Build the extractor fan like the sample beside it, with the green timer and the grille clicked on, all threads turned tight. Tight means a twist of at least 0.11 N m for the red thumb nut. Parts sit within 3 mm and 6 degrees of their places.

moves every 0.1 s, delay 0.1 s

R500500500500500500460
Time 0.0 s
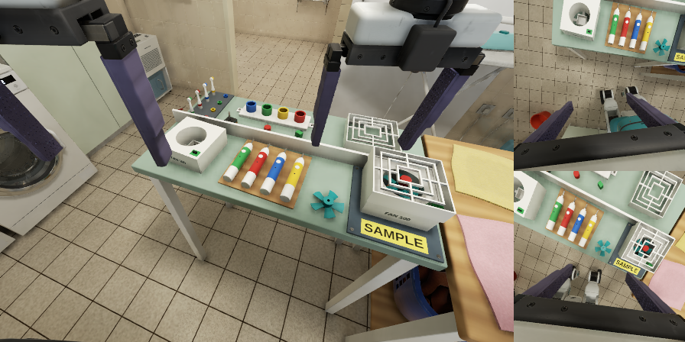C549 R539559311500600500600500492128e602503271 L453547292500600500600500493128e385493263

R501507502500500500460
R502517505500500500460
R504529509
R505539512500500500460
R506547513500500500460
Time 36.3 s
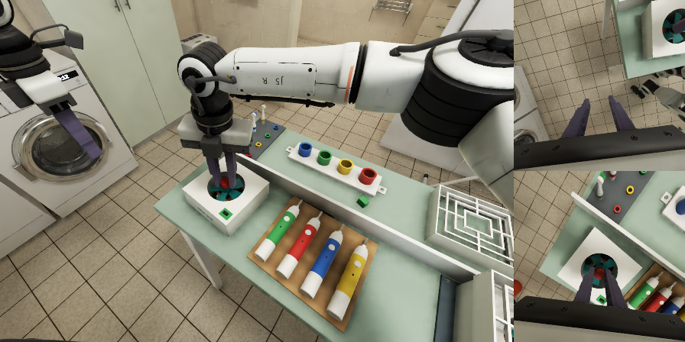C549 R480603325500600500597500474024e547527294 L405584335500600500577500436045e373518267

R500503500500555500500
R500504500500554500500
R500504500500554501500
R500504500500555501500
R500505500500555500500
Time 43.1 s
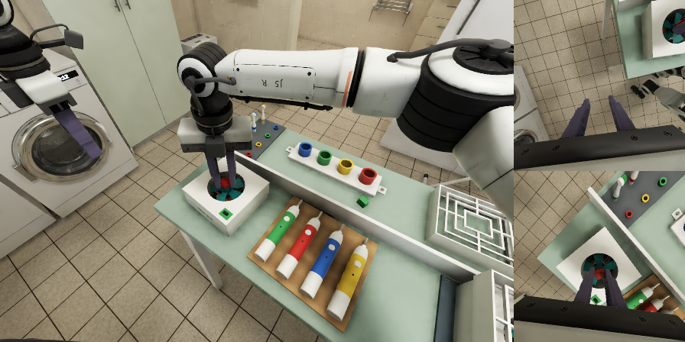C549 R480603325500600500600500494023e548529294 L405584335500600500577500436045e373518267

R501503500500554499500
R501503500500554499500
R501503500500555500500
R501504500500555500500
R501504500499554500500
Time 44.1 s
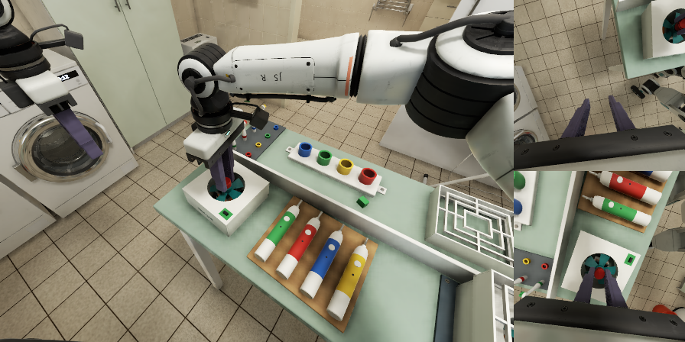C549 R479603325500600500446500416023e547524293 L405584335500600500577500436045e373518267

R501504499499554500500
R501504499499554500500
R500504499499555500500
R500504499499555500500
R500504499500554500500
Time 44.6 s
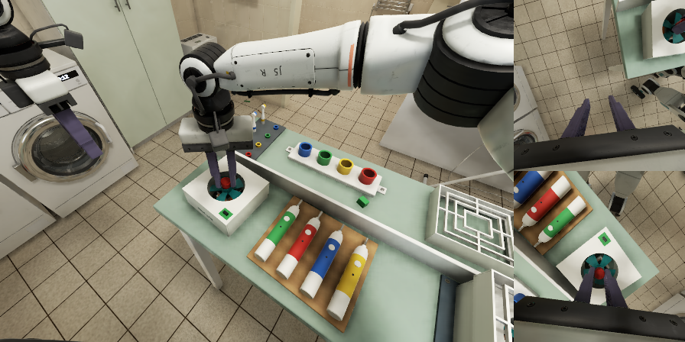C549 R480603325499600500400499504023e546520292 L405584335500600500577500436045e373518267

R500504499500554500500
R500504499499554500500
R500504499499555500500e494491496
R500504499500551500510
R500504499500531500500
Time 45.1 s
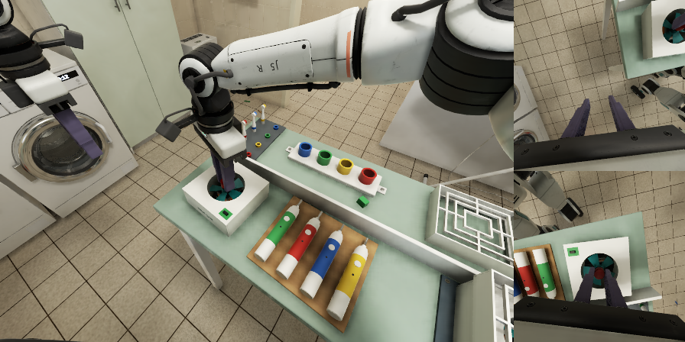C549 R480603325500600500453500588023e543515291 L405584335500600500577500436045e373518267

R500504500500511500500
hold
R499502500
hold
R500499500500496500500
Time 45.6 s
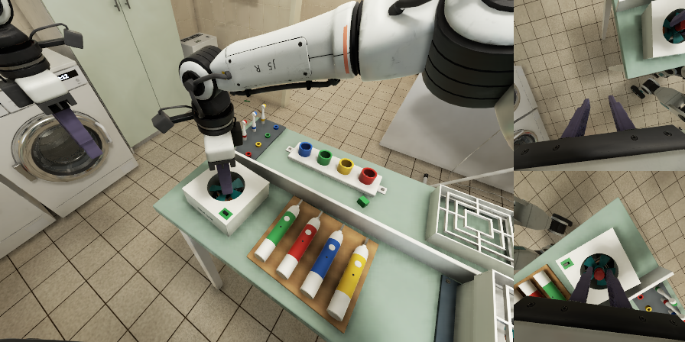C549 R480604325500600500480500598033e542514290 L405584335500600500577500436045e373518267

R500499500500476500500
R500499500500456500500
R500500500500448500500
R500499500500446500500
R500499500500445500500
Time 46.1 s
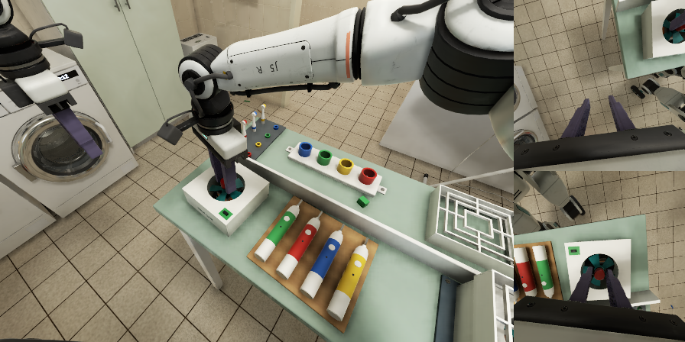C549 R480604325500600500431500572033e544516291 L405584335500600500576500436045e373518267

R500499500500445500500
R500499500500446500500
R500499500500446500500
R500500500500446500500
R500500500500446500500
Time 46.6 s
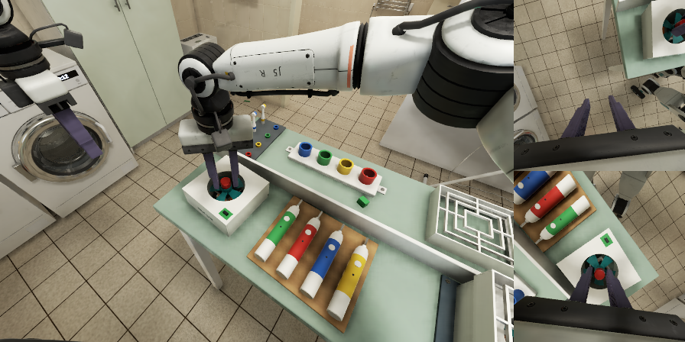C549 R480603325500600500403500477033e546521292 L405584335500600500576500436045e373518267

R500500500500445501500
R500500500500445500500
R500500500500446500500
R500501500500446500500
R500500500500446500500
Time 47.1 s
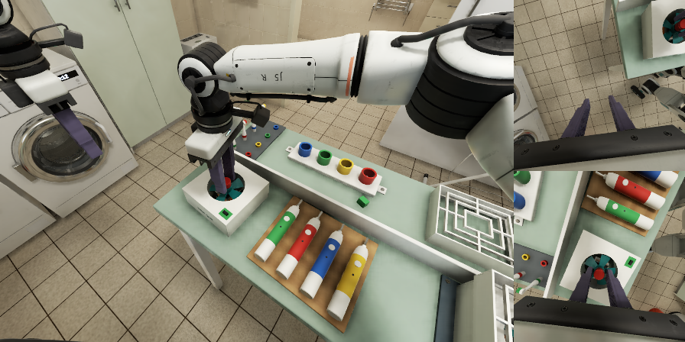C549 R480603325500600500471500404033e547525293 L405584335500600500577500436045e373518267

R500500500500446500500e500501500
R500500500500445500500
R500500500500445500500
R500500500500446500500
R500500500500446500500
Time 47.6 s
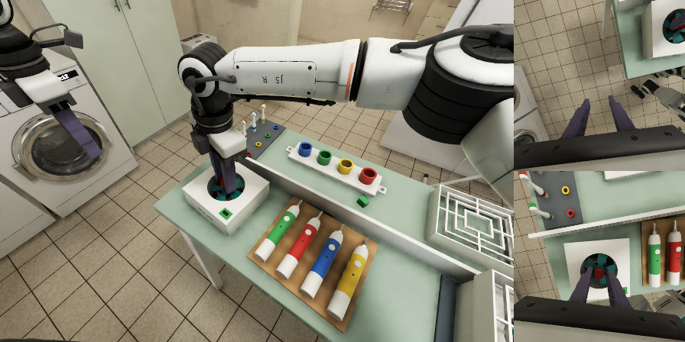C549 R480603325500600500568500426033e547527294 L405584335500600500577500436045e373518267

R500500500500445500500
R500500500500445500500
R500501500500446500500
R500500500500450500500
R500500500500469500500
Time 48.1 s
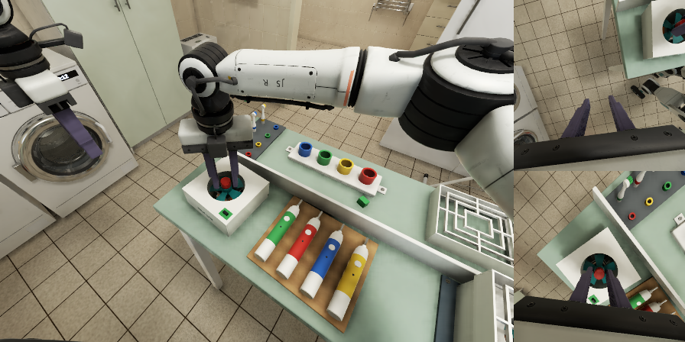C549 R480603325500600500598500521033e548529294 L405584335500600500577500436045e373518267

R500500500500489500500
hold
R500500500500500500467
hold
hold
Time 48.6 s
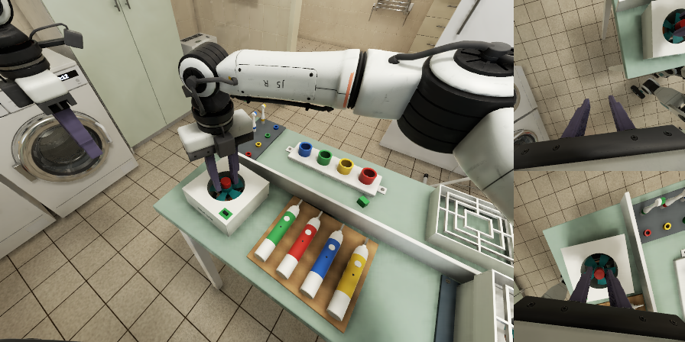C549 R480603325500600500588500548033e548530294 L405584335500600500577500436045e373518267

hold
hold
hold
R500501500500523499500
R500501500500547499500
R500501500500554500500
